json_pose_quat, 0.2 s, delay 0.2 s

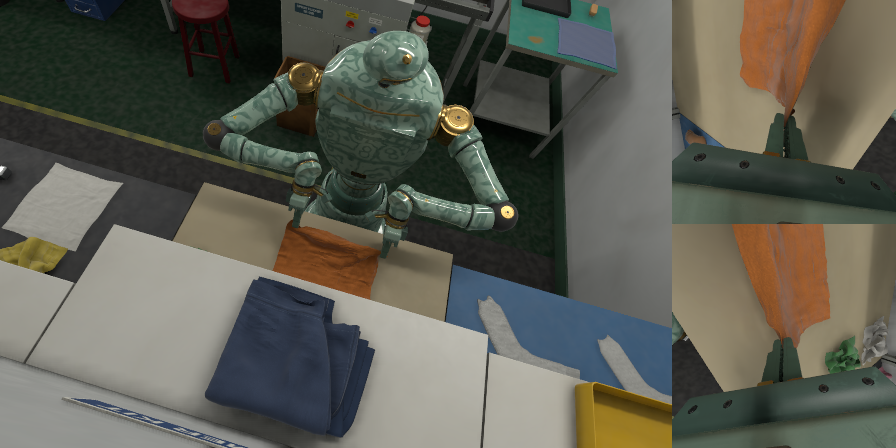R 439 -151 100, 51 1 -86, 86 0 51, 2. L 451 155 93, 49 0 -87, -87 0 -49, 4. Base. Camera 974 17 1198, -46 -3 -89, -26 96 10
{"right": {"position": [0.439, -0.151, 0.100], "rotation": [0.183, 0.680, 0.684, 0.187], "gripper": 0.002}, "left": {"position": [0.451, 0.155, 0.093], "rotation": [0.180, -0.685, 0.683, -0.179], "gripper": 0.004}, "base": [0.000, 0.000, 0.000]}

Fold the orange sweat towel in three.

{"right": {"position": [0.398, -0.151, 0.061], "rotation": [0.169, 0.684, 0.688, 0.173], "gripper": 0.000}, "left": {"position": [0.411, 0.155, 0.057], "rotation": [0.166, -0.688, 0.687, -0.166], "gripper": 0.000}}
